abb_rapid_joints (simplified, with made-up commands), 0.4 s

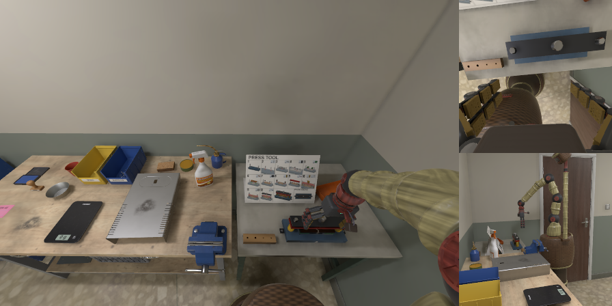R joints 27 -10 22 122 0 46 -26, 366 -170 1082, 0 0 -100, -2 -100 0, 132. Torso joints 255. Base. Camera 58 191 1753, 73 3 -68, 5 -100 0
MoveAbsJ [26.9,-10.2,21.8,122.1,0.0,46.3,-25.6], v10, fine, tool0;
g_MoveTo 132.0;
Set_torso [255.0];
Set_base [0.0,0.0,0.0];

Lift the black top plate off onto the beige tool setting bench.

MoveAbsJ [27.0,-10.2,21.8,122.1,0.0,46.3,-25.7], v150, fine, tool0;
Set_base [31.3,-53.5,2.7];
